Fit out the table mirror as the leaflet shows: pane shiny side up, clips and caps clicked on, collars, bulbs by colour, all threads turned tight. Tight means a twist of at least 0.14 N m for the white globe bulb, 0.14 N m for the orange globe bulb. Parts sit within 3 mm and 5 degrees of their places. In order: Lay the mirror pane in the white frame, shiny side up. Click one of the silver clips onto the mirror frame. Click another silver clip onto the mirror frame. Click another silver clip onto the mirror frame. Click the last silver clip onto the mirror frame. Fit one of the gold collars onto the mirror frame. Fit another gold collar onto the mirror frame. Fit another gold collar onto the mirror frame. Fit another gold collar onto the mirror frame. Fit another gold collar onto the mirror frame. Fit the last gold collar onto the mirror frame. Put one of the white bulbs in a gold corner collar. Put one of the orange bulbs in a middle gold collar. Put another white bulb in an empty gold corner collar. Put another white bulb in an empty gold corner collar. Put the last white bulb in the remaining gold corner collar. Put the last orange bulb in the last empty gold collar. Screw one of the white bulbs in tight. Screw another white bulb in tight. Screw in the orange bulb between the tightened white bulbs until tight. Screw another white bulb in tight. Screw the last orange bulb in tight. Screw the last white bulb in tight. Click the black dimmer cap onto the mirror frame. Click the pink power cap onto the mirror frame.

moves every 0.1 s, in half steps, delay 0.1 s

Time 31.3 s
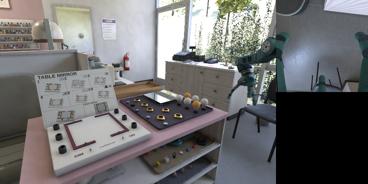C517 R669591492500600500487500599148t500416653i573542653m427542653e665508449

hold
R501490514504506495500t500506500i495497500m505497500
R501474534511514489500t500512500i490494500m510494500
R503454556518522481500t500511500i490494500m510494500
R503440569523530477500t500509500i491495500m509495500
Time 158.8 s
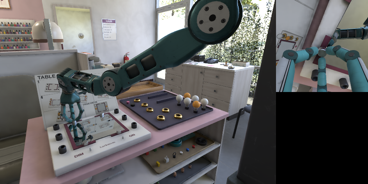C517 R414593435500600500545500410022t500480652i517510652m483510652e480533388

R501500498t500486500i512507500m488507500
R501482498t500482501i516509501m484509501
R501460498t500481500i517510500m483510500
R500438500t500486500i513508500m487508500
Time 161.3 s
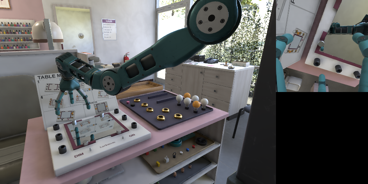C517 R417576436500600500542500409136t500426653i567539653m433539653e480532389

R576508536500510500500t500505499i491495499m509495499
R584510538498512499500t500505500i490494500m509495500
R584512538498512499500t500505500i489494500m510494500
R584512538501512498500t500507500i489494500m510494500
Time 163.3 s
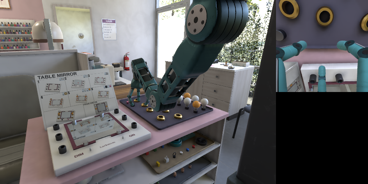C517 R504587476500600500501500400075t500454652i540523652m460523653e526556403

R573508534500510500500
R556506526501508498500
R536504517501506498500
R517502507
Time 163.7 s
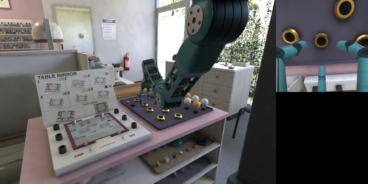C517 R516588481500600500495500400075t500454652i540523652m460523653e531555405

hold
hold
R500522500t500501500i499499500m501499500
R500544500t500505496i496498495m504497495
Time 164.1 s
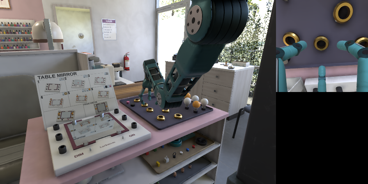C517 R516589482500600500495500400075t500454652i540523652m460523653e531555405

R500554500
R499550502t500505494i495497493m505497493
R500544500t500505494i496498493m504498493
R500538500t500505493i496498493m504498493
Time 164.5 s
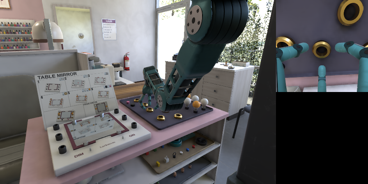C517 R516600482501600500495500400061t500461646i533519645m467519645e532557403

R500530500t500504493i496498493m504498493
R500524500t500503496i496498494m504498494
R500518500t500502498i496497496m504498496
R500512500t500502498i496497498m504498498
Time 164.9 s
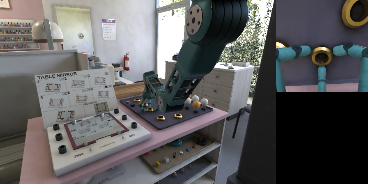C517 R516605482501600500495500400050t500466639i528516637m472516637e532558402

Rt500502497i496498499m504498499
Rt500504498i499500500m502499500
Rt500504499m500500499
Rt500500501i498499499m502499499
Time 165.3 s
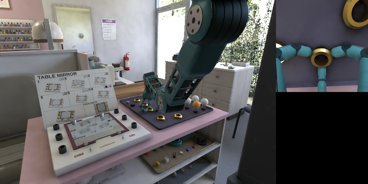C517 R516606482501600500495500400046t500467637i526515637m474515637e532558402

Rt500502501i495497498m505497498
Rt500504499i492495496m508495496
Rt500505499
Rm507496497
R501498498
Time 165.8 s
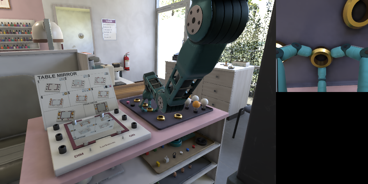C517 R516606482500600500495500400043t500468637i525514636m475514636e532558402

R499476497
R494450494
R476436474500496500500
R456442448500494500500
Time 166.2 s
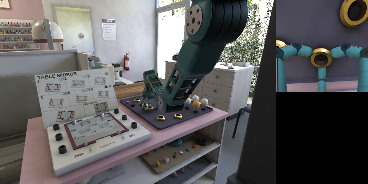C517 R516599481500600500495500400043t500468638i525514636m475514636e531558401

R440456429500492500500
R430466422500490500500
R428474418498490499500
R428476418497490501500
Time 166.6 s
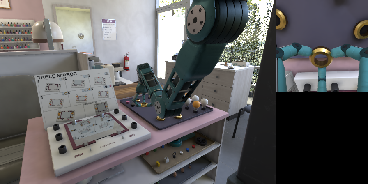C517 R505591469500600501500501400043t500468638i525514636m475514636e528561395

R430476419497490501500
R428478418497490501500
R429482416498490499500
R429484416498490499500
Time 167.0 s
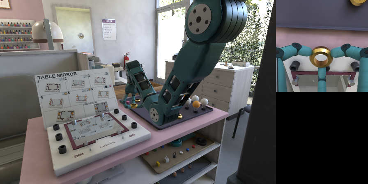C517 R489586450500600500508500400043t500468638i525514636m475514636e521564386

R426484417500490500500
R426486417499490502500
R429490416497490501500t500506498i494496498m506496498
R431490417498490499500
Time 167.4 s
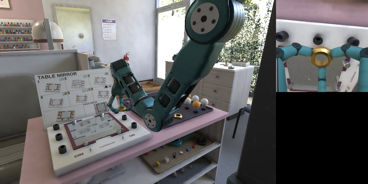C517 R474583433500600501516501401043t500468638i525514636m475514636e515565379

R428492418498490499500
R426494417499490502500
R426496417499490502500
R429498416500490500500
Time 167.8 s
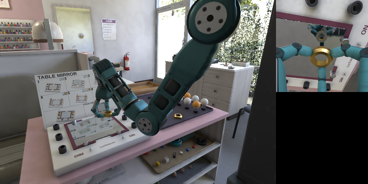C517 R459582416500600501522500403043t500468638i525514636m475514637e508564372

R429500416498490499500
R428502418499490502500
R426504417499490502500
R429506416500490500500
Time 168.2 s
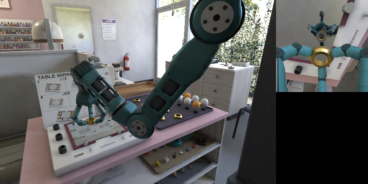C517 R446582401501600500528500404043t500468638i525514636m475514637e502562367

R431508417500490500500
R433508421499490502500
R444508437499492502500
R459506455499494502500
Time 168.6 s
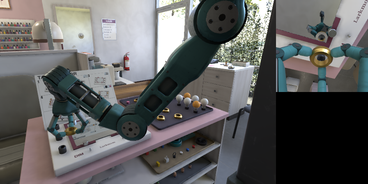C517 R430583382501600501536500407043t500468638i525514636m475514637e493557358

R479502476
hold
Rt500506496
R502500501
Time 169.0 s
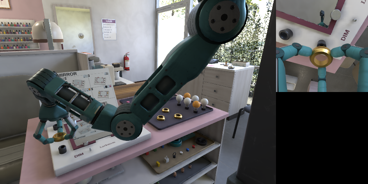C517 R426584377500600500538500407043t500468638i525514636m475514637e491556357

hold
hold
R500518500
R502534501
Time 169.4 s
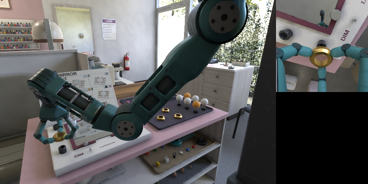C517 R426584377500600500538500407043t500469637i525514636m475515637e492556357

R502542501
R502540501
R500536500
R500532500
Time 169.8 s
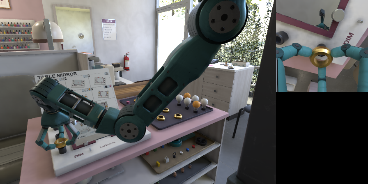C517 R426592378500600500538500407043t500469637i525514636m475515637e495558357

R500528500
R500524500
R500518500
R500514500
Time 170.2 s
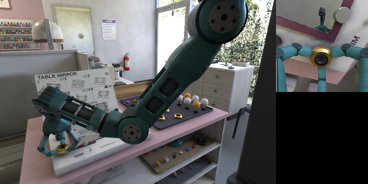C517 R426598378500600500538500407043t500469637i525514636m475515637e496559357

R502508501
R502504501
hold
hold
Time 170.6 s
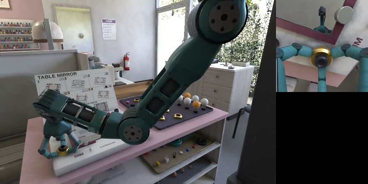C517 R426599378500600500538500407043t500469637i525514636m475515637e496559357

hold
R500500500t500504498i495497498m505497498
R500498500t500501499i498499499m502499499
R500496500t500500501i501500500m499500500
R500488500500502500500t500499502i501501500m499501500
R500466500t500499502i502501500m498501500
R502442504t500498504i502501500m498501500
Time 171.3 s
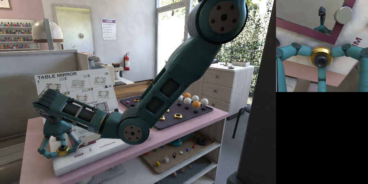C517 R426598378500600500537500407047t500467638i526515637m473515637e495559357

R522432518500504500500t500495507i506503507m494504507
R549436536500506500500t500490513i511506515m491505514
R573454553498510499500t500489510i508505513m489506514
R584472562498512499500t500494506i507504509
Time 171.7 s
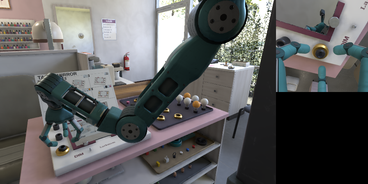C517 R431586381500600500535500406060t500461646i533519644m467519644e496559358

R591484566499514497500i503502503
R591486566501512498500
R590488567501512498500t500499499
R592490568501514498500t500499500
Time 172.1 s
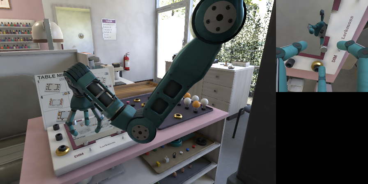C517 R451581396499600500525500403074t500455653i539523652m460523652e507565365

R592494568501514498500
R590496567501512498500
R590498567501512498500
R591500566501514498500
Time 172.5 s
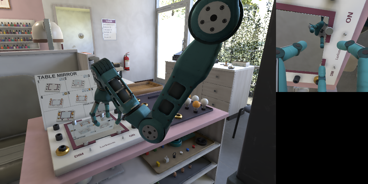C517 R470580410500600500516500401075t500454653i539523652m460523652e516568370

R591502566500514500500
R592504568500514500500
R592508568501512498500
R591510566501512498500
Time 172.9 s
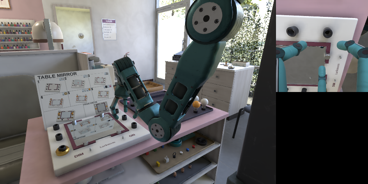C517 R489580423500600500507500400075t500454653i539523652m460523652e525569374

R591512566501514498500
R590514567501514498500
R589516566501512498500
R590518565501512498500
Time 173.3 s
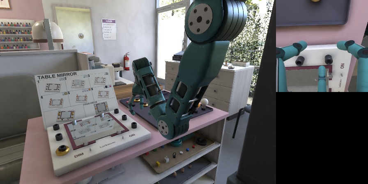C517 R507583437500600499497499400075t500454653i539523652m460523652e532570378

R590520565502514501500
R584522562502512501500
R568518550501510498500
R549514536501506498500
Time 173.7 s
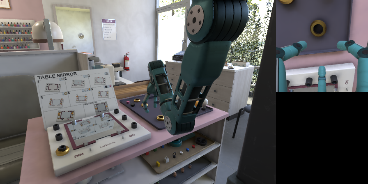C517 R525587450500600499489499401075t500454653i539523652m460523652e538569382

R525506520501504498500
hold
hold
hold
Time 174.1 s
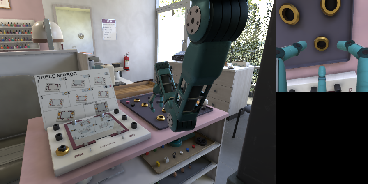C517 R530588454500600499486499401075t500454653i539523652m460523652e538569384

hold
R500522500t500503498i498499498m502499499
R500544500t500505495i496498495m504498496
R500554500t500505494i495497493m504497495
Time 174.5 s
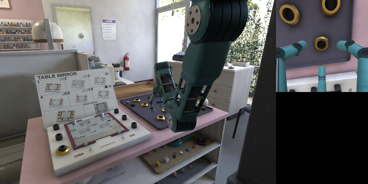C517 R530590454500600500486500401074t500455652i539523652m461523652e539569383

R500550500t500505493i495497493m505497493
R500544500t500504494i496498493m504498493
R500538500t500505493i496498493m504498493
R500530500i496498493m504498493
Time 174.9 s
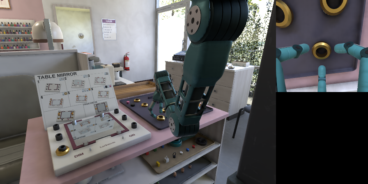C517 R530601454501600499486499401058t500463643i532518642m468519643e540571378

R500524500i496498495m504498494
R500518500t500501498i496497497m504498496
R500512500t500502497i496498499m504498498
R499508497t500503498i496497500m504498500
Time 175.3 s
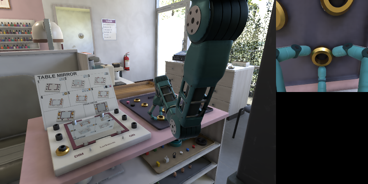C517 R530605454501600500486500401049t500465638i527516636m473516637e540571376

Rt500505499i501500500m502499500
Rt500501501i499500500
Rt500502500i497498498m503498498
Rt500503500i493496497m506497497
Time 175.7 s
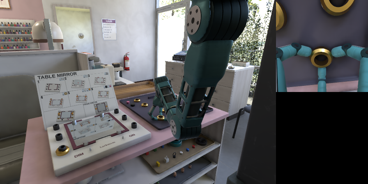C517 R530606454500600500486500401045t500467637i526515636m474515637e540571376

Rt500505499i492495496m508496496
hold
hold
R498472499t500505499m506497497
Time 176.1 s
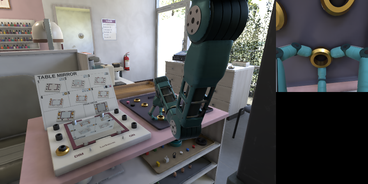C517 R530606454501600500486500401043t500468637i525514636m475514636e540571376

R488444500500502500500i494496497
R455436508500512500500
R421452511500522500500
R395464517500528500500
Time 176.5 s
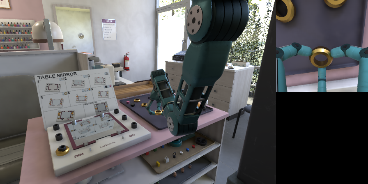C517 R522595455500600500479500402043t500468638i525514636m475514636e536569382

R385474518498532499500
R383478517497532501500
R383478517499532502500
R383476517502532501500
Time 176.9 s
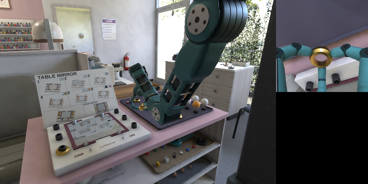C517 R501591458500600499460500408043t500468638i525514636m475514636e525564390

R385476518500530500500
R385478518500530500500
R390478516500530500500t500506498i494496498m506497498
R410482512502526501500
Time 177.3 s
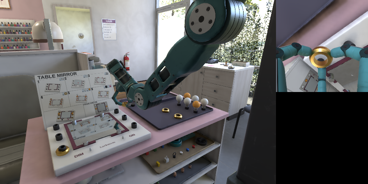C517 R475586462501600499439500421043t500468638i525514636m475514636e504548400

R434486510502518501500
R466494506499510502500
hold
R500500500
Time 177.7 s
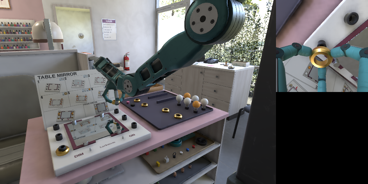C517 R466584463500600499432500427043t500468638i525514636m475514636e498540403

hold
R500502500
R500516500
R500532500
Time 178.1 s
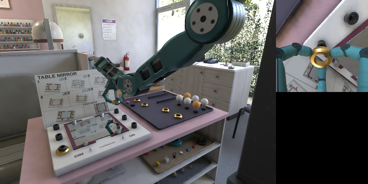C517 R466585463500600499432499427043t500468638i525514636m475514636e498540403

R499542497
R498542499
R498536499
R500532500
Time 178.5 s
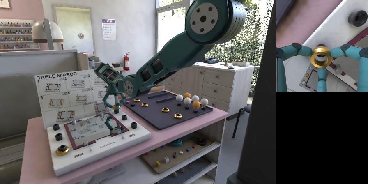C517 R465593463500600499432499427043t500468638i525514636m475514636e498541403

R500526500t500506497i494496497
R500526500
R500520500
R500516500
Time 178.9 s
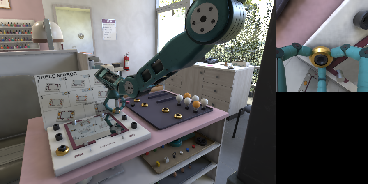C517 R466598463500600499432499427043t500468638i525514636m475514636e499541403

hold
hold
R500502500
hold
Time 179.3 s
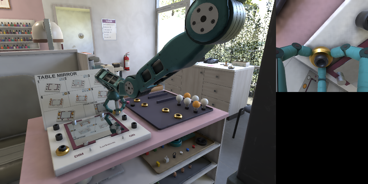C517 R466599463500600499432500427043t500468637i525514636m475514636e499541402

Rt500504498i496497498m504498498
Rt500501499i498499499m502499499
R500500500t500500501i501500500m499500500
R500496500500502500500t500499502
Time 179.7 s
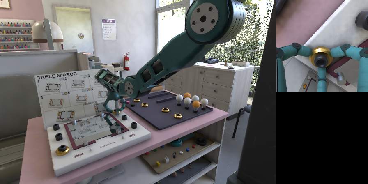C517 R466599463500600499432500427045t500468637i525515637m474515637e499541402

R500488500t500498504i502501500m498501500
R500468500i502501500m498501500
R504446500t500494507i506504507m494504507
R528438500500504500500t500491512i511506515m489506515
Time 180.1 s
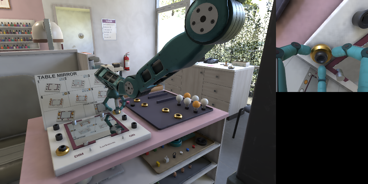C517 R466593463500600500431500427051t500464642i528516638m471516638e499541402

R558446497500510500500t500490510i509505513m492505513
R586470495500514500500t500495506i507504509m493504509
R603492496500516500500t500499501
R610504495498518499500
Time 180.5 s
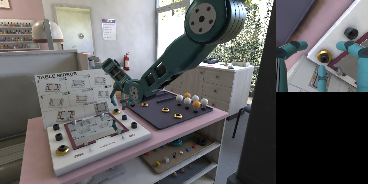C517 R481586462499600500425500434073t500456653i539523652m461523652e507549401

R608504494499518497500t500498500
R608504494499518497500
R608504494498518499500
R608504494498518499500
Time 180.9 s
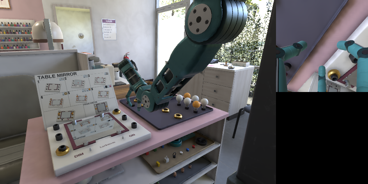C517 R503587461500600500417500444075t500454653i540523653m460523653e519556399

R608504494500518500500
R608504494501518498500
R610504495499518497500
R608504494498518499500
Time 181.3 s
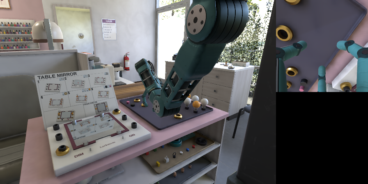C517 R526588460500600500411500455075t500454653i540523653m460523653e529561397

R608502494500518500500
R606502493500518500500
R603502496501516498500
R582504495499512497500
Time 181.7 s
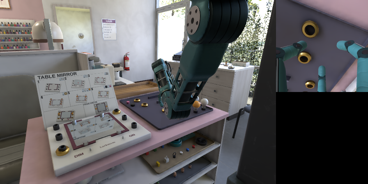C517 R545588459499600500406499465075t500454653i540523653m460523653e537562396

R558502497499510497500
R529500498
hold
R500500500
